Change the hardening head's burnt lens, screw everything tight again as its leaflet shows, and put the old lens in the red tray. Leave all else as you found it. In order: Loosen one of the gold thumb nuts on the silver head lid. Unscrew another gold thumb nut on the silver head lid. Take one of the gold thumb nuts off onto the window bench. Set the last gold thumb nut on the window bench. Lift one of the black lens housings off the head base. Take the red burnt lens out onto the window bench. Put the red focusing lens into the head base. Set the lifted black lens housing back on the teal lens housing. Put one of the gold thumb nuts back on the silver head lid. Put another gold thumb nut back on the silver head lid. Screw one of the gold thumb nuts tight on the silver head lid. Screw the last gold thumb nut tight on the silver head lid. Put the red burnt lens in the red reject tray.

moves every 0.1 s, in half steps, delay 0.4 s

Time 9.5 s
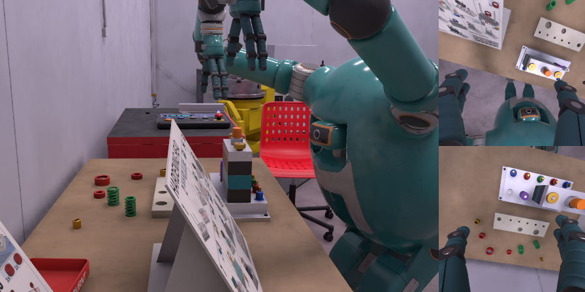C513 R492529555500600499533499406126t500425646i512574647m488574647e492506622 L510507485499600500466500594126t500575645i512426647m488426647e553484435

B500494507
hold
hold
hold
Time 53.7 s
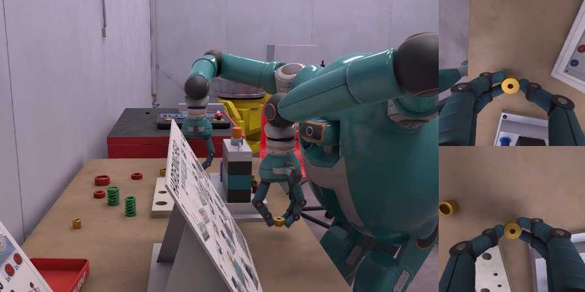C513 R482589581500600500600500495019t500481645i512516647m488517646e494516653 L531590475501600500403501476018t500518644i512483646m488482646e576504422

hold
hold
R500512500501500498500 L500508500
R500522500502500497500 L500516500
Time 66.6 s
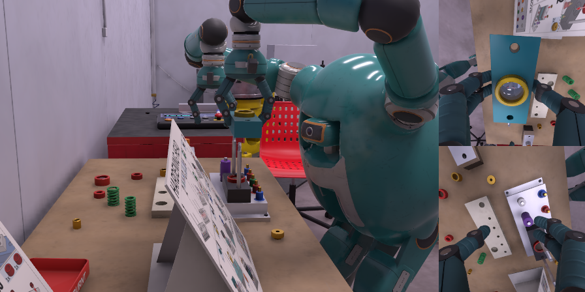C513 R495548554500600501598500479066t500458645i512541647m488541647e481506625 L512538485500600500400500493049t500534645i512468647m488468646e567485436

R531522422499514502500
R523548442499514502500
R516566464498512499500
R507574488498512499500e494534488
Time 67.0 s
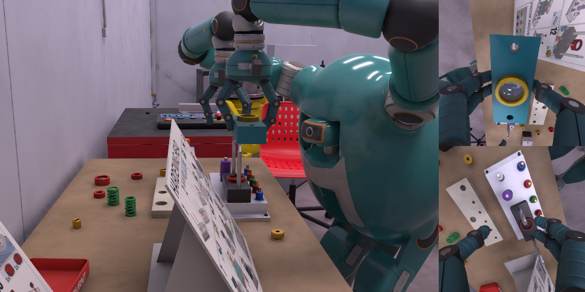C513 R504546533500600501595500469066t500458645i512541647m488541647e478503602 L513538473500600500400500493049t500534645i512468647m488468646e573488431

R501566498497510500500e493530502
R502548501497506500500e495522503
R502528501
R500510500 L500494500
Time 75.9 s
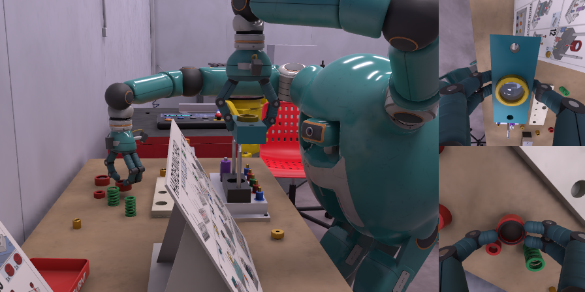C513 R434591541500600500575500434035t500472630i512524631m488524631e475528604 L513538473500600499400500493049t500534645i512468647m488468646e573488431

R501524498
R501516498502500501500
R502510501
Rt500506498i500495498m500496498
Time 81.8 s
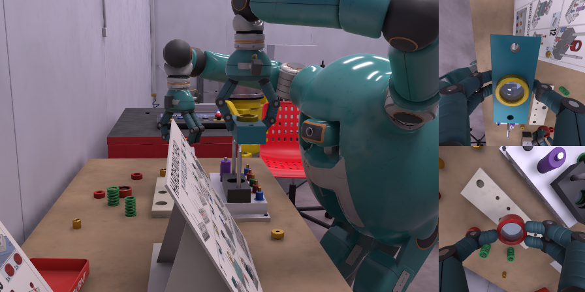C513 R475562536500600499580499441035t500472630i512525631m488525631e477513613 L513538473500600499400500493049t500534645i512468647m488468646e573488431

R585476458498492499500
R571488465498492499500
R550504476500494500500
R527530488501496498500
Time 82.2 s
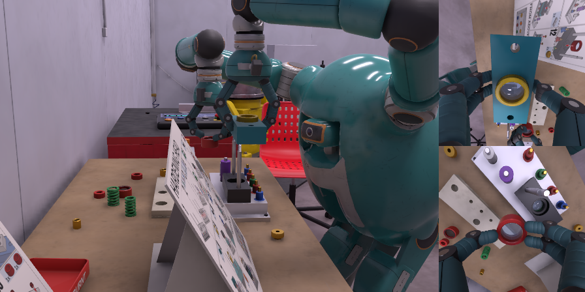C513 R495556526501600500584499446035t500472630i512525631m488525631e477508601 L513538473500600499400500493049t500534645i512468647m488468646e573488431

R508556496500496497500
R500572500498494499500e493538499
R500572500498494499500e494534501
R502558501500494500500
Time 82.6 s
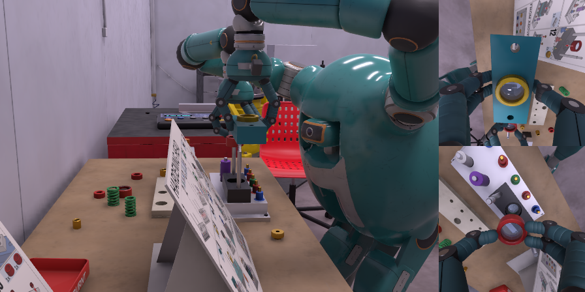C513 R509555520501600499587499450035t500472630i512525631m488525631e479506589 L513538473500600499400500493049t500534645i512468647m488468646e573488431

R502540501
R500520500
hold
hold
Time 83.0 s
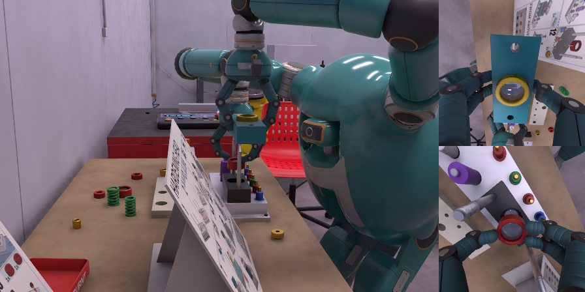C513 R509570519502600500588498453035t500472630i512525631m488525631e477513588 L513538473500600499400500493049t500534645i512468647m488468646e573488431

hold
R502504501491500508500
R502508501484500513500
R503506502483500512500
R502504501485500509500
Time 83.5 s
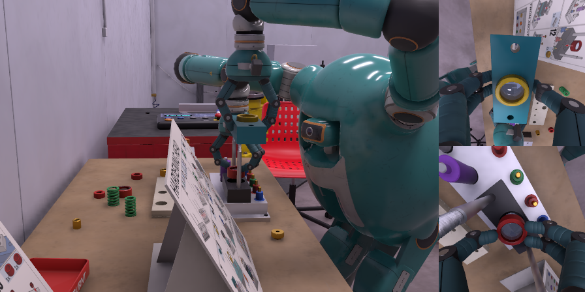C513 R509574519502600500589498454035t500472630i512525631m488525631e477516588 L513538473500600499400500493049t500534645i512468647m488468646e573488431

R502504501
R502506501
R502506501
R502504504
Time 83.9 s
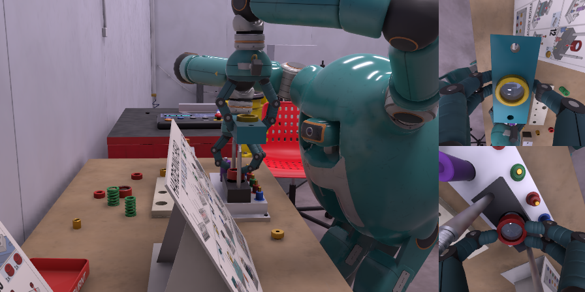C513 R510575519494599491589501455035t500472630i512525631m488525631e476517591 L513538473500600499400500493049t500534645i512468647m488468646e573488431

R502504504
R502504501504500498500
R500506500508500496500
R500506497512500494500
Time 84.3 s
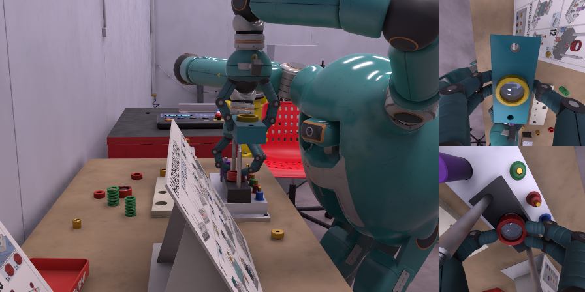C513 R510577519493599487589501455035t500472630i512525631m488525631e476518592 L513538473500600499400500493049t500534645i512468647m488468646e573488431

R500506497513500493500
R500506497512500494500
R500508497508500496500
R498508499504500498500
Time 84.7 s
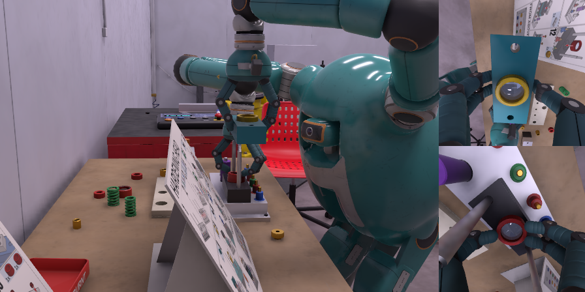C513 R510578520494599490589501455035t500472630i512525631m488525631e476518591 L513538473500600499400500493049t500534645i512468647m488468646e573488431

R500504500
hold
hold
Rt500504498i500497499m500497499
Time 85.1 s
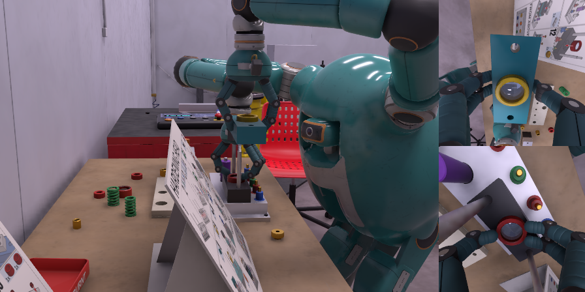C513 R510580519498600499589501455035t500472630i512525631m488525631e477519587 L513538473500600499400500493049t500534645i512468647m488468646e573488431

Rt500501500i500499500m500499500
Rt500498500i500502500m500502500
R500498500t500497500i500503500m500503500
R500486500t500495500i500505500m500505500
R500468500i500506500m500506500
R500444500m500504500
R499426502e507454501 L500496503
R499418502e509450502 L499498514
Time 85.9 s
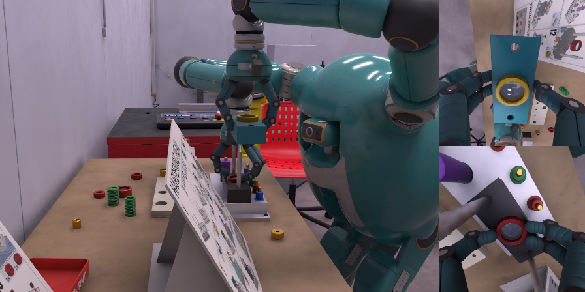C513 R510580519499600500589501455039t500470630i512526631m488527631e477519587 L513538473500600499400500493049t500534645i512468647m488468646e573488431

R498416506e508452509 L499500530
R490424525501496498500 L497502552
R480438548501492498500 L495506573501500498500e462486531
R471464572500488500500 L493508589e452484541
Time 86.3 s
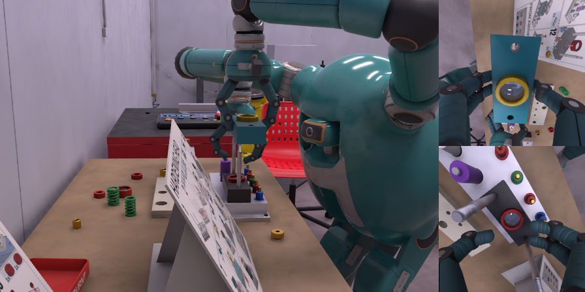C513 R510566519498600499589501455047t500467630i512531631m488531631e477513587 L513538474500600499400500493049t500534645i512468647m488468646e573488431

R465488589502486501500 L494508595500498497500e448486546
R461500597503486500500 L494508597e446484554
R460508596501486498500 L494508595501500498500e448486559
R461516594500484500500 L493508589
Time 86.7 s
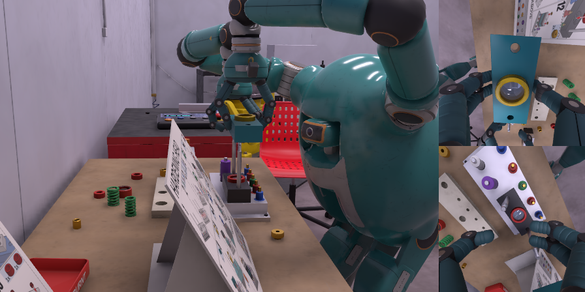C513 R507551527499600499591500458047t500467630i512532631m488531631e478504594 L512540487501600500400501493049t500534645i512468647m488468646e567486435

R464522594500482500500 L495508580501500498500
R464524594503482500500 L497504559
R462524593503482500500 L499500537
R462526593500482500500e558500600 L500498516
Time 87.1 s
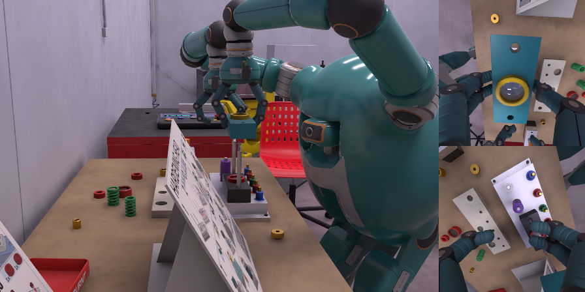C513 R498551548500600499595500469047t500467630i512532631m488531631e479506617 L510542508502600500400502492049t500534645i512468647m488468646e555483447

R462526593500484500500e566492594
R463526591503484500500e566490581 L500496500
R463526591501484498500
R462526593500484500500 L500496500
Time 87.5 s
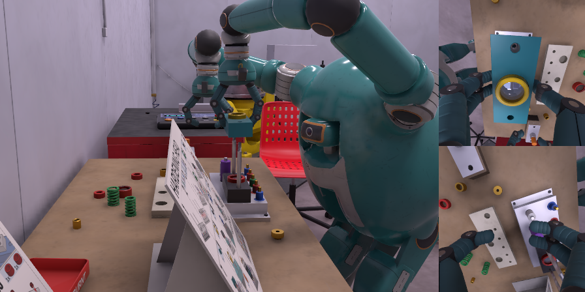C513 R489557568500600499598500482047t500467630i512532631m488531631e487509640 L509544519503600500400503492049t500534645i512468647m488468646e548482456

R462524593500484500500
R464522587500484500500
R469522578502484501500
R477516558502488501500
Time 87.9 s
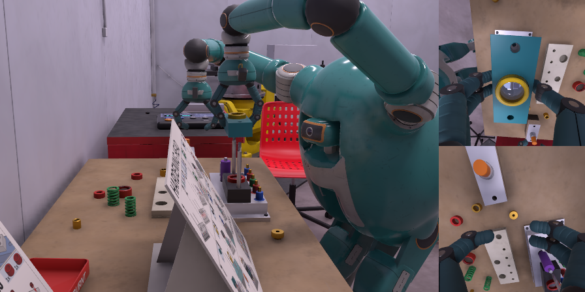C513 R480563589501600500600499494047t500467630i512532631m488531631e502507659 L509544519503600500400503492049t500534645i512468647m488468646e548482457

R486510537500494500500
R492504517
R498502506
hold
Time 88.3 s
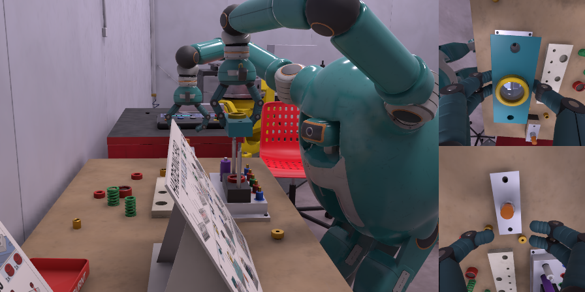C513 R473568608500600500600500506047t500467630i512532631m488531631e515503668 L509544519503600500400503492049t500534645i512468647m488468646e548482457

hold
hold
Rt500496505i500505505m500505505
Rt500484513i500518513m500518513
Rt500469516i500532516m500533516
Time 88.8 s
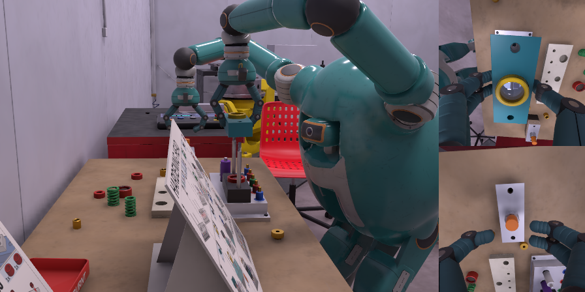C513 R471569611500600500600500508047t500467630i512532631m488531631e518502669 L509544519503600500400503492049t500534645i512468647m488468646e548482457

Rt500468511i500535510m500536510
Rt500474503m500524503
Rt500486499i500511499m500511499
hold
Ri500501500m500501500
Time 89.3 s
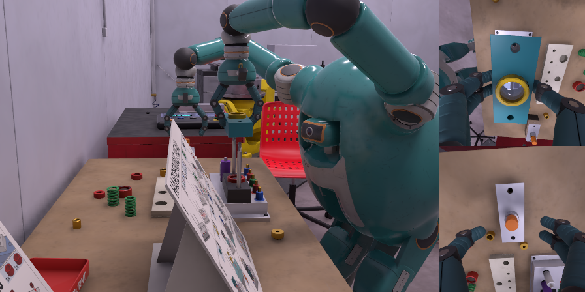C513 R471569611500600500600500508095t500445645i512557646m488557646e518502669 L509544519503600500400503492049t500534645i512468647m488468646e548482457

R500502500t500504500i500496500m500496500 L500498500
R500512500t500512500i500488500m500487500 L502506501
R500524500i500488500 L503514500499500502500
R500530500500498500500t500510500i500489500m500489500 L503518500
R500532500t500507500i500489500m500489500 L502518501
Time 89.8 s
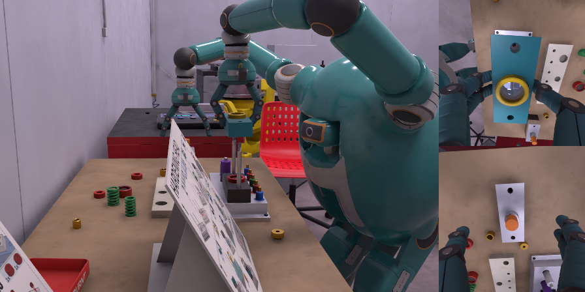C513 R471569611500600500600500508126t500425646i512574646m488574646e518502669 L509544519503600500400503492049t500534645i512468647m488468646e548482457

R500532500t500506500i500489500m500488500 L500522500
R500530500t500505500i500489500m500489500 L500528500
R501530498t500506500i500489500m500489500 L500540500
R501530498t500507499i500490500m500495500 L500550500
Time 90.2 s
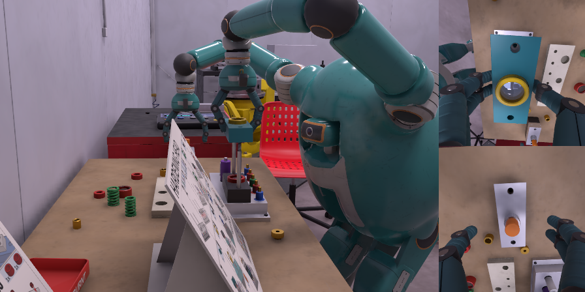C513 R471574611500600500600500508104t500438646i512560647m488559647e517503669 L510548519502600499400502492049t500534645i512468647m488468646e547483456

R500532500t500508499i500496500m500495500 L502558501
R500532500t500509500i500496500m500496500 L502556501e486520504
R500530500t500502500i500499500m500499500 L500554503
R502530501t500508500i500490499m500491499 L500548503
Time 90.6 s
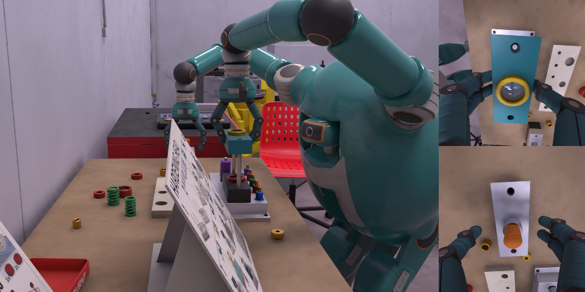C513 R471581611500600500600500509084t500445646i512546647m488546647e516504668 L510556519502600499400502492049t500535645i512468647m488468646e546486456

R502530501t500501500i500499500m500499500 L500538503
R500528500t500507500i500496500m500495500 L500526503
R500518500t500512500i500491500m500490500 L500518503
Ri500488500m500488500 L500512503
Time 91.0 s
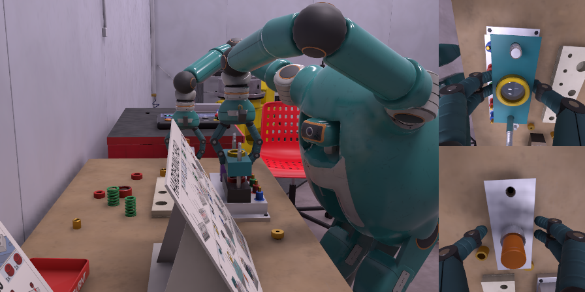C513 R471588611500600500600500509072t500453646i512542647m488542647e514506668 L510569519502600499400502492049t500535645i512468647m488468646e543491456

Rt500512500i500488500m500488500 L500506503
Rt500507499i500495499m500495499 L500504503t500468490i500526491m500525492
Rt500524493i500483495m500484495 Lt500489498i500509498m500509498
R497498500t500538484i500472490m500472490 Lt500501500i500499500m500499500
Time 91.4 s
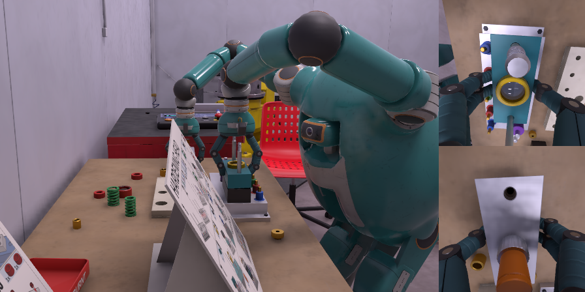C513 R471593611500600500600500509055t500463646i512535647m488535647e512507667 L510575519502600499400502492049t500535645i512468647m488468646e541495456

R499484502t500541481i500467488m500467488 Lt500502500i500498500m500498500
R500464500t500541481i500466488m500466488 L502500501t500503500i500498500m500498500
R502436491 L500486500t500504500i500497500m500497500
R507410482 L501468498t500507500i500492500m500493500
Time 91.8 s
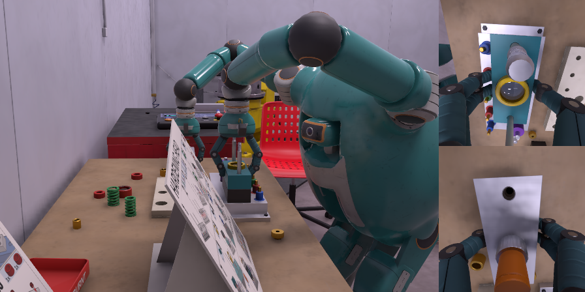C513 R471593611500600500600500509050t500466646i512533647m488533647e512507667 L510575519502600499400501492050t500535645i512467647m488467646e541495456

R516408464 L501444498t500504500i500494500m500494500
R524420445 L501424498
R530434427 L501416498
R533442417502502501500 L504414495e526458500
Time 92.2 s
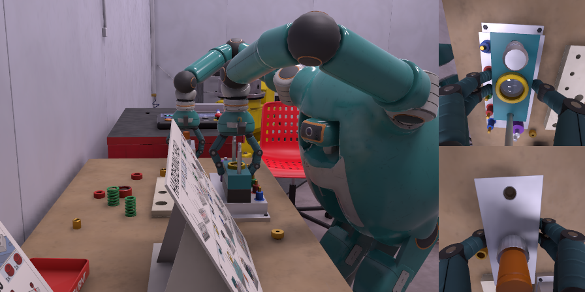C513 R471585610500600500600500508049t500467645i512533647m488533646e514506668 L509574520502600499400502492058t500539645i512464647m488464646e541495456

R536446413e438514453 L510420485e531460494
R537444412e434508442 L516428467500498500500t500496500i500504500m500504501
R537444412e434502432 L529454441500496500500t500488500i500512500m500512501
R537444412 L538482420500494500500t500488500i500512500
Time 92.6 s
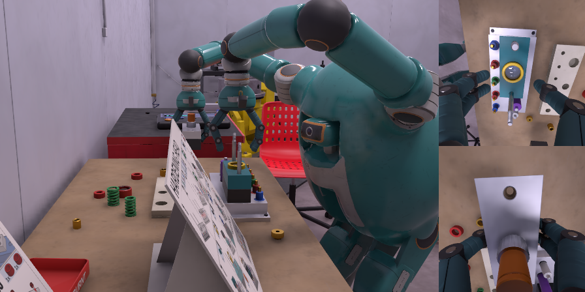C513 R477569596500600500600500508049t500467645i512533647m488533646e510506665 L510557519502600500400502492066t500542645i512459647m488459646e544489455

R535444411 L541516413500494500500t500488500i500512500m500512500
R535446411 L540540417499494502500t500496499i500503499m500504499
R537448412 L536562426499494502500t500483496i500513497m500514497
R537448412e464476400 L531576435500494500500t500497500i500502500m500503500
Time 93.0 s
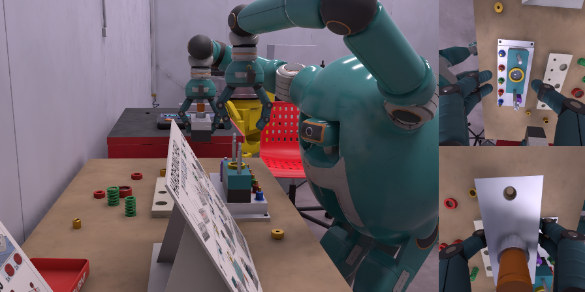C513 R485558577500600501600500508049t500467645i512533647m488533646e496508653 L514544510502600500401502490053t500535645i512465647m488465647e553482450

R538458407e473474396 L529580438500494500500t500485496i500512497m500512497
R539468406e481476393 L527582440500494500500t500505502i500498501m500498501
R540480404e488482393 L526582444499494502500i500498501
R542486403e495488394 L524584450499492502500e532534472
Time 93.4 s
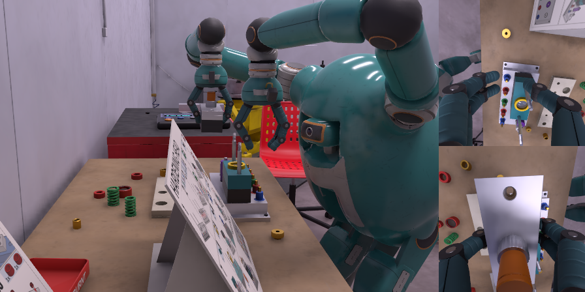C513 R494547557500600501600500508049t500467645i512533647m488533646e483507632 L523554492501600500401501485028t500522644i512476645m488477645e566487435

R539490406e503486400 L519582464t500503501
R535492418497500500500e509486415 L512576476500496500500
R525496443e506496441 L506560489500496500500
R513498467e504498470 L501540498
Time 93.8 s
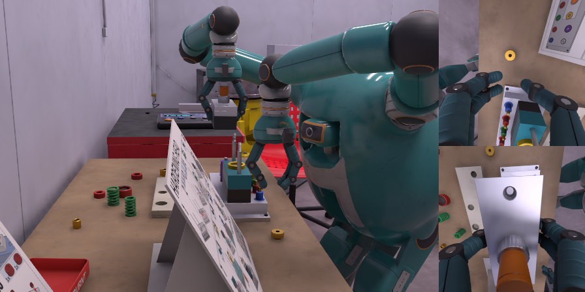C513 R502543536500600501600500508049t500467645i512533647m488533646e479502608 L529573480501600500402501481028t500523645i512477646m488478646e575496426

R506498487e502500488 L502520501
Re501498498
hold
L500500500
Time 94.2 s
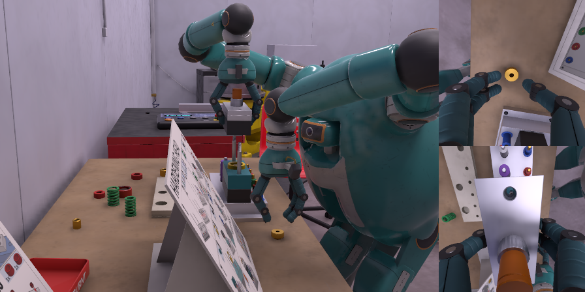C513 R509543520500600501600500508049t500467645i512533647m488533646e480500589 L531588475501600500403501478031t500525645i512476646m488477646e577503423

R500494500
R500504500501500498500
R500514500504498495500
R500518500
R500518500
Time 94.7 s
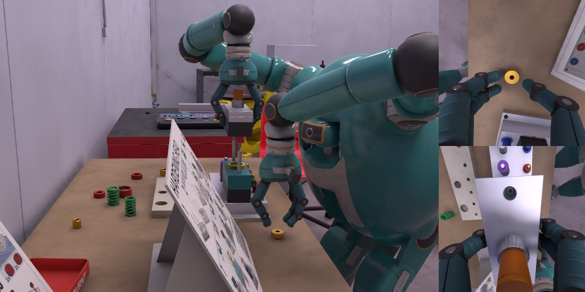C513 R510543519500600500600500508049t500467645i512533647m488533646e480501587 L531589475501600500403501478031t500525645i512476646m488477646e576504423

R502526501
R503538500e496518499
R501548498e494522501
R500552500e493528502
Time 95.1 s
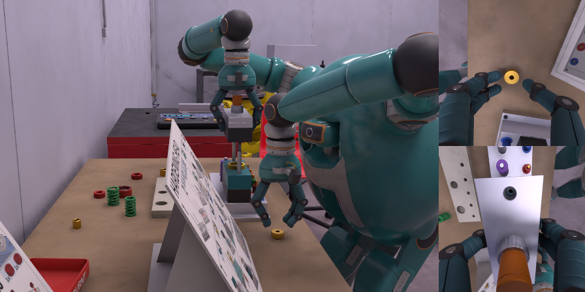C513 R509547519502600502600498508049t500467645i512533647m488533646e480503587 L531589475501600500403501478031t500525645i512476646m488477646e576504423

R500542500e494526501
R500530500e497516500
R500518500e498508503
R500512500e499504502
